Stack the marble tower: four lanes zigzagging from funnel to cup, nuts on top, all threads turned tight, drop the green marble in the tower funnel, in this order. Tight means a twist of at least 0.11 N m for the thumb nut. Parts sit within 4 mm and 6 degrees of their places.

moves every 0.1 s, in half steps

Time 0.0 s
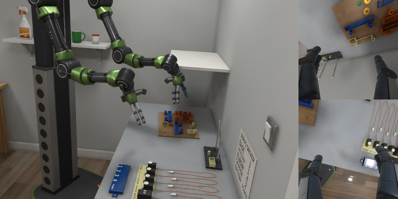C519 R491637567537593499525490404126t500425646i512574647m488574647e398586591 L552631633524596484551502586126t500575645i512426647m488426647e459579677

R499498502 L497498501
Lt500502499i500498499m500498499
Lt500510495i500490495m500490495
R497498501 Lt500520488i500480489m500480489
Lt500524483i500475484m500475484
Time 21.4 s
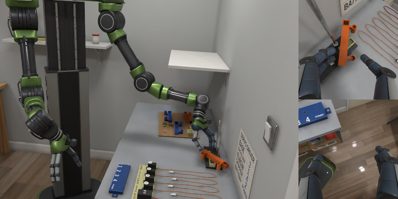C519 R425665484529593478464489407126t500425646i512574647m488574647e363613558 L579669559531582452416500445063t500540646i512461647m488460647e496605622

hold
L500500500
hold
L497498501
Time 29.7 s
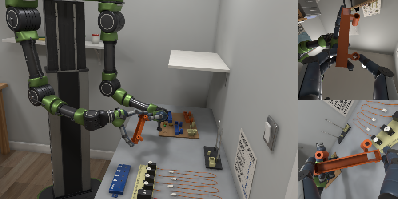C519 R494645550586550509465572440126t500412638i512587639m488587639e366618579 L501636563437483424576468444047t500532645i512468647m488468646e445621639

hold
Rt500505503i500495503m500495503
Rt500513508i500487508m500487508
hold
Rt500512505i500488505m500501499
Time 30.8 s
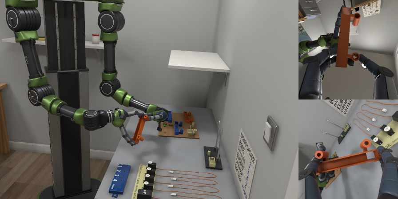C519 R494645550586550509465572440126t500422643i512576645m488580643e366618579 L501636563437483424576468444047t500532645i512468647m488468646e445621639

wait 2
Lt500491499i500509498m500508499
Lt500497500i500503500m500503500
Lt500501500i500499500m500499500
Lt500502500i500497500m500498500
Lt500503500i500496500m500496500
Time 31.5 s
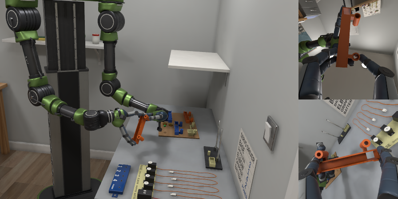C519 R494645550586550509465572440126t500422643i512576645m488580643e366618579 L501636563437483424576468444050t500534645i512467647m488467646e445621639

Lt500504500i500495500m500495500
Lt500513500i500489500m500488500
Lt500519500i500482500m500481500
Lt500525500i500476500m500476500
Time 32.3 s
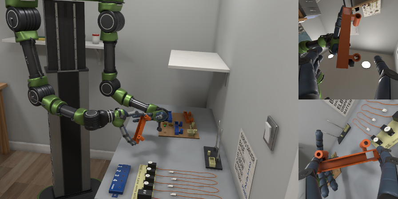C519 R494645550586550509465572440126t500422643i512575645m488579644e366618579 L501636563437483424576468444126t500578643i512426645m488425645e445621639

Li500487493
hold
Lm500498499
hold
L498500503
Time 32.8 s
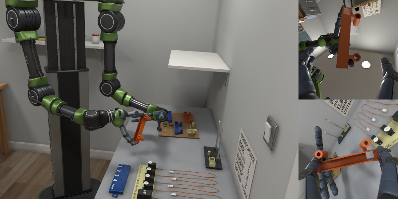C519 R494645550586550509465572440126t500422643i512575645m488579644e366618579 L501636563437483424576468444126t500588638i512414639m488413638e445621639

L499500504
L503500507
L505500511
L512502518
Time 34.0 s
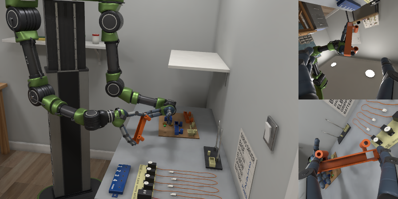C519 R494646550586550509465572440126t500423644i512576646m488579644e366618579 L512640579436502424572466439126t500588638i512413638m488413638e453621638

R508512527490508522500 L550502609537492435500
R520524550485512536500 L553502611532486432500
R530538569483512549500 L553502611527484431500
R539548582482514558500 L556502610524480429500
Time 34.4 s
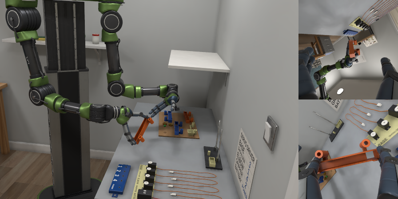C519 R497651558575567500448558437126t500423644i512576646m488579644e367618581 L523642600453546425558452434126t500588638i512413638m488413638e454620640

R544558585483516561500 L557504609519476429500
R541570581476520556500 L559508605518472427500
R538578576469524546500 L558512603516468426500
R528582562462526537500 L562516598519464426500
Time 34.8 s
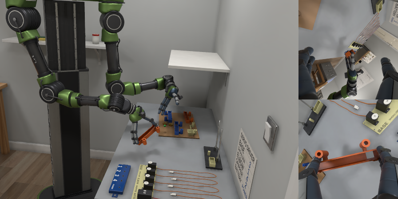C519 R504664572546587482426527439126t500423644i512576646m488579644e380615585 L535644619491567427545437437126t500588638i512413638m488413638e451621640

R519578547463526530500 L567520594519462429500
R510568528471520524500 L569526590524462436500
R505556513483514518500 L570530589528462444500
R499536504492506512500 L571530592535468456500
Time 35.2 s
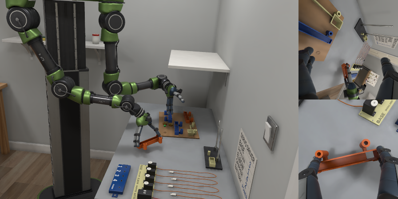C519 R507677577528588461416503446126t500423644i512575646m488579644e392609590 L549648636535571439532430436126t500588638i512413638m488413638e448621639

R497520501 L568528592540474467500
R496508499 L565526597546482478500
R497502501 L558524603548490487500
L552520608551498493500
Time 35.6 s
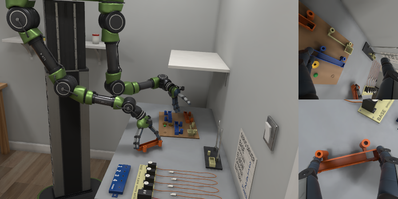C519 R507680577526588460415501447126t500423644i512575646m488579644e394608590 L561654654553577464530443423126t500588638i512413638m488413638e452621642

L548518610550504498500
L544518612550510500500
L541518615548512504500
L536520614547516505500
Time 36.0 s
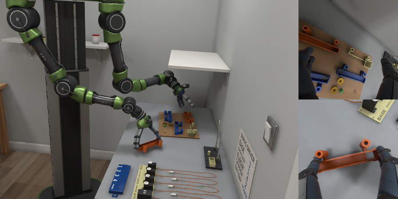C519 R507680577526588460415501447126t500423644i512575646m488579644e394608590 L570658674553584486525469408126t500588638i512413638m488413638e464618650

L533524612546518507500
L527538598540518508500
L521550580535516509500
L512556549522510507500
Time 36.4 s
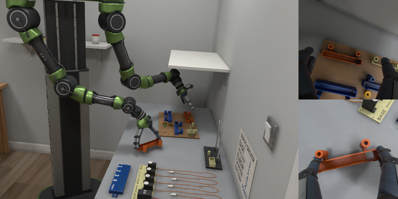C519 R507680577526588460415501447126t500423644i512575646m488579644e394608590 L575663691549587500516491402126t500588638i512413638m488413638e475614659

L503554524512504503500
L498538506
L497520501
hold
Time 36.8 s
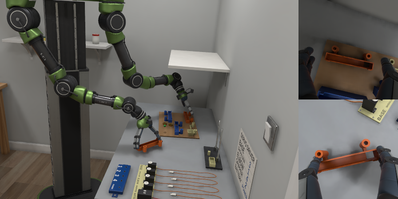C519 R507680577526588460415501447126t500423644i512575646m488579644e394608590 L576672695547588506513499401126t500588638i512413638m488413638e477613660

L497502501
hold
hold
hold
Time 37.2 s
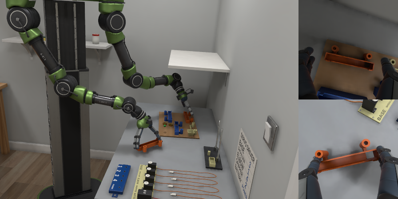C519 R507680577526588460415501447126t500423644i512575646m488579644e394608590 L576673695547588506514499401126t500588638i512413638m488413638e477613660

R497508501503500499500 L497512498
R497518498 L495528497
R497524498504500501500 L495544497
R497522498 L496550499
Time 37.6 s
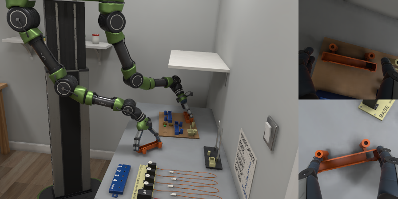C519 R507682577526589462415501447126t500423644i512575646m488579644e395608590 L576677695547588506514499401126t500588638i512413638m488413638e477613660

R497518501i500483505m500476508 L497544501
R497512501 L497532501
R497506501 L497516501
hold
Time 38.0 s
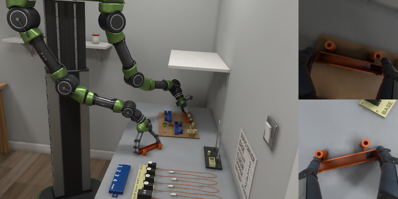C519 R507685577525589462415502447126t500423644i512575646m488579644e396607590 L576684695547588506514499401126t500588638i512413638m488413638e479612661

hold
hold
Rt500512505i500492503m500488505 Lt500490506i500507505m500508505
Rt500501500i500500501m500500501 Lt500486508i500510507m500512507
Rt500499500i500502499m500501499 Lt500487507i500511507m500511507
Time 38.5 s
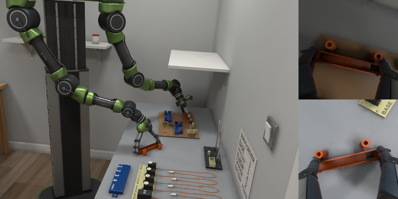C519 R507685577525589462415501447126t500422643i512577646m488581643e396607590 L576684695547588506514499401126t500581642i512419643m488418642e479612661

Rt500498499i500502498m500502498 Lt500501500i500511505m500498499
Rt500497498i500503497m500503497 Lt500493503i500503501m500506503
Rt500492495i500508495m500507495 Lt500484506i500508502m500514505
Rt500489492i500510494m500509493 Lt500474508i500512504m500519507
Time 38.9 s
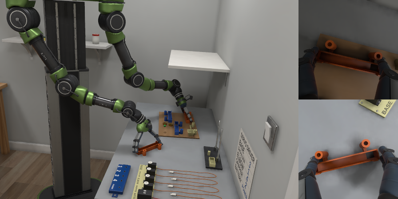C519 R507685577525589462415502447126t500416640i512581642m488585640e396607590 L576684695547588506514499401126t500580643i512423644m488419642e479612661

Rt500490493i500507496m500505497 Lt500476507i500514504
Rt500497497m500501499 Lt500476507i500515505m500519507
Rt500501501i500501499m500498501 Li500516505m500520507
R497488501 L499490502
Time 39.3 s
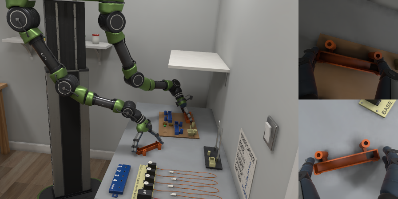C519 R507685577525589462415502447126t500411636i512586639m488588638e396607590 L576684695547588505514499401126t500578643i512423644m488419642e479612661

R497468501m500499501 L499472502
R488446497498500499500t500501501 L498444496
R471426490493502496500 L496418488501498496500
R444422476490502490500 L493406464504496491500
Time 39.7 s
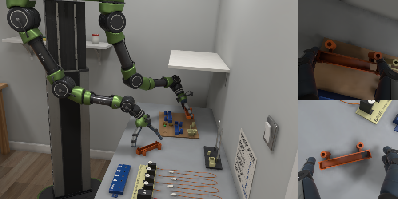C519 R504676576527588460415502447126t500412637i512587639m488587638e391610590 L576674694548588506514499401126t500578643i512423644m488419642e477613660

R418428464486502488500 L491412436507494483500
R400440451485502487500 L489428406507492478500
R393450444482502488500 L490444390507490476500
R391460440482502488500 L494458380507490476500
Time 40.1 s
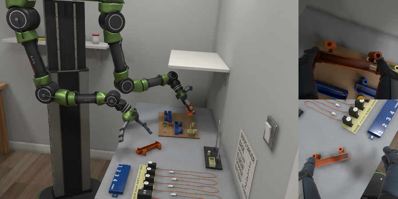C519 R487665567533582453415504447126t500412637i512587639m488587639e370618589 L575662677558581513520502402126t500578643i512423644m488419642e465618649

R389468439483502489500 L496466378507490476500
R389476439485502490500 L498470378507492476500
R389484436485504490500 L501470377506492477500
R389494432487504491500 L503470379505494482500
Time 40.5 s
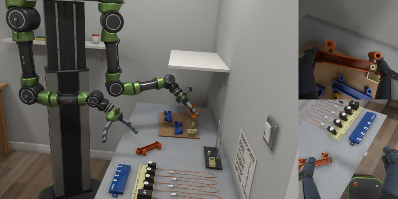C519 R468661556537575445415505448126t500412637i512587639m488587639e349621590 L575656656567572520526503403126t500578643i512423644m488419642e451621640

R389502429487504494500 L507466379503496485500
R391510429489502495500 L510462381501500488500
R394516428491502496500 L514456384501502491500
R395524426493504496500 L515452385499504497500
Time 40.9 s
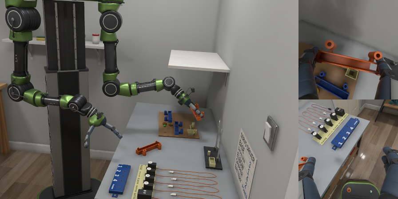C519 R451662545539571441414505449126t500412637i512587639m488587639e332620595 L577651637571567522527503404126t500578643i512423644m488419642e447621638

R399530424 L516446388499506502500
R402540424497504501500 L517442390498508506500
R407544423501504503500 L518436391496510509500t500478507i500517506
R410550422505504506500 L519434394495510514500
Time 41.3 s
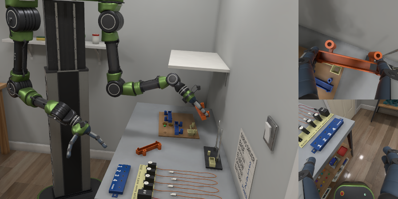C519 R434669531538570440413505450126t500412637i512587639m488587639e327618604 L581641617570569519523503403126t500578643i512423644m488419642e455620637

R414552420510506510500 L519434394494512515500
R416554421516506516500 L518434396495514518500
R417554419521508519500 L516434395494514520500
R415552423524506519500 L515436392494516523500
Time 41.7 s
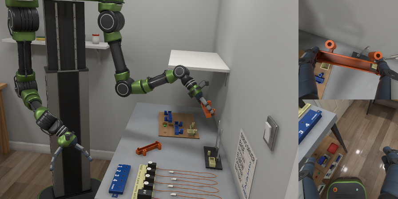C519 R417680515530579447411502454126t500412637i512587639m488587639e335619606 L584628595562578511514502401126t500578643i512423645m488419642e469618632

R414550427522506517500 L514440391494516523500
R422542440517504514500 L513458392493518524500
R438534456512504511500 L509488402493518524500
R459522475 L506520424494516520500
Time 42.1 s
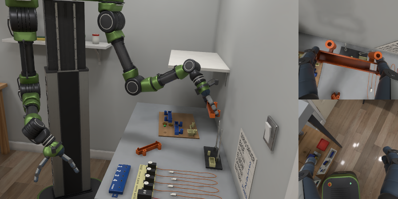C519 R405688505523586455410500456126t500412637i512587639m488587639e342620601 L587623576550586502504500400126t500578643i512423645m488419642e484612623

R479510488 L502540458497508512500
R491502496 L500542486498504506500
L498528499
L496514502
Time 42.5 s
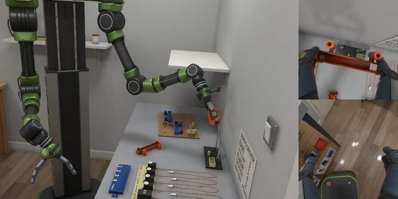C519 R403688504522587455410500456126t500412637i512587639m488587639e343620599 L587630573546589500501500400126t500578643i512423645m488419642e486610622

L497504501498500499500
L497502501
hold
hold
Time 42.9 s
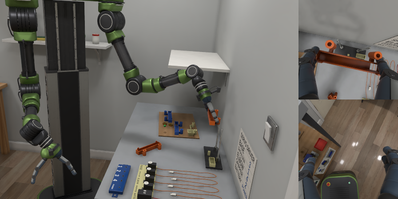C519 R403689504521587455410500456126t500412637i512587639m488587639e343620599 L587631573547588500501499400126t500578643i512423645m488419642e486611622

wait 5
L498496503
hold
hold
hold
L512504496t500479507m500520507
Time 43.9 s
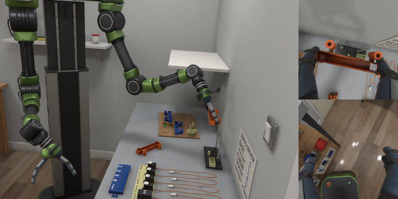C519 R403688504521587455410500456126t500412637i512587639m488587639e343620599 L587631573547588500501499400126t500578643i512423645m488419642e486611622

L527510492501500503500
L533518491
L527522492
L515520496
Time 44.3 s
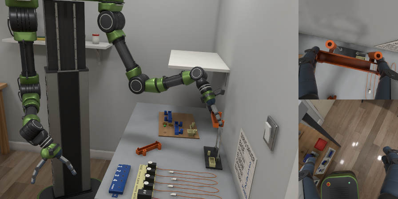C519 R403688504522587455410500456126t500412637i512587639m488587639e343620599 L592633572546589500501499400126t500579643i512424645m488420643e490608621

L503514499
L497510501
L496508502
L497504501
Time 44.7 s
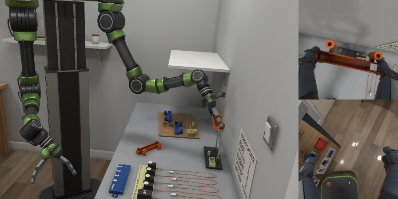C519 R403688504522587455410500456126t500412637i512587639m488587639e343620599 L593637571546589500501499400126t500579643i512424645m488420643e490608621

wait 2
L497498501
hold
L496500502
L496516502
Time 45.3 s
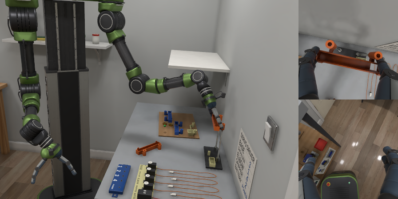C519 R403688504521587455410500456126t500412637i512587639m488587639e343620599 L593637571546589500501499400126t500579643i512424645m488420643e490608621

L497536501
L497562501
L497582501
L496598502
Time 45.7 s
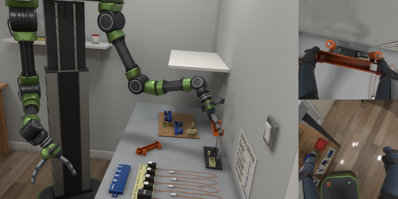C519 R403688504521587455410500456126t500412637i512587639m488587639e343620599 L593645571545589500501499400126t500579643i512424645m488420643e488609621

L496602502
L497602501
L497600501
L497588501
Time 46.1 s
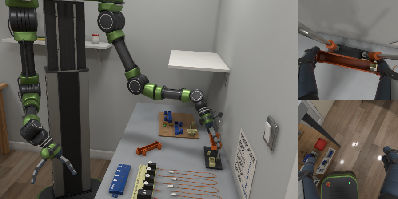C519 R403688504522587455410500456126t500412637i512587639m488587639e343620599 L593666571545589500501499400126t500579643i512424645m488420643e488609621

L496570502
L496548502
L496530502
hold
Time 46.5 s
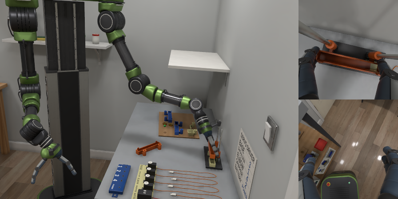C519 R403688504521587455410500456126t500412637i512587639m488587639e343620599 L593677571546589500501499400126t500579643i512424645m488420643e489609621

hold
L497498501
hold
hold
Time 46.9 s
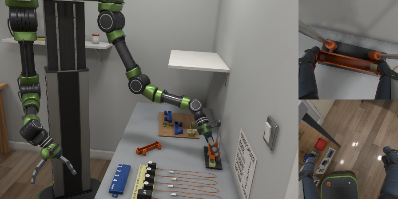C519 R403688504521587455410500456126t500412637i512587639m488587639e343620599 L593677571546589500501499400126t500579643i512424645m488420643e489609621

L487498501
L479498503
L471498504
L463498504
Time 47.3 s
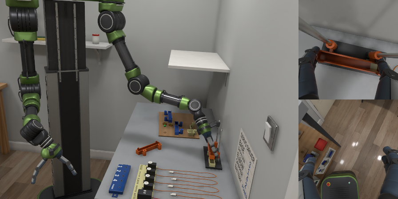C519 R403689504521587455410500456126t500412637i512587639m488587639e343620599 L592677571546589500501499400126t500579643i512424645m488420643e487610622

L456498504
L453500505
L461498505
L466498504
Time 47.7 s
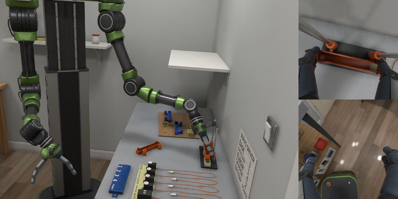C519 R403688504521587455410500456126t500412637i512587639m488587639e343620599 L586677572546589500502499400126t500579643i512425645m488421643e481613623

L476500503
L482500502
hold
hold
